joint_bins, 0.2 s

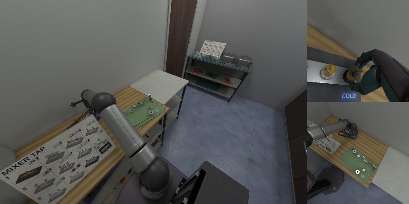R joints 6 64 1 49 2 29 -4, 814 -48 92, 2 0 -100, 100 -5 2, 43, tips 15 18 124, 24 76 125, 6 76 126, -10 40 66, -22 39 60. Torso joints 685. Base. Camera -4 89 756, 46 -56 -68, -77 -64 0

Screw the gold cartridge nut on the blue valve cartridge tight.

128 130 128 128 128 126 128 115 128 128 128 128 128 128 128 128 128 128 128 128 128 128 128 128 128 128 128
